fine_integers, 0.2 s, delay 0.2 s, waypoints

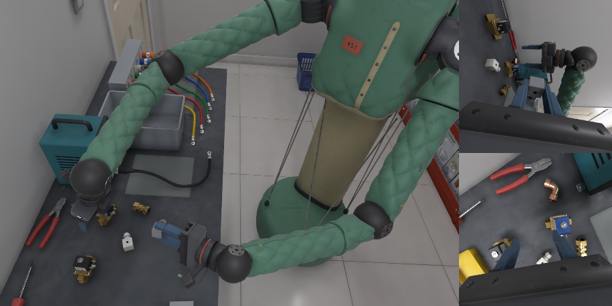R 975 -352 109, 9 -22 -97, -93 -37 0, 64. L 901 -151 165, 23 -97 -8, -24 -14 96, 27. Camera 1147 205 940, -55 -38 -74, -62 78 7
97511,-35235,10945,24808,-16786,3044,6381,90052,-15128,16498,16676,-276,3801,2749

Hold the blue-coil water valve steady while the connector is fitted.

92279,-38500,8765,24834,-16735,3037,6381,90058,-15103,16507,16685,-233,3807,11
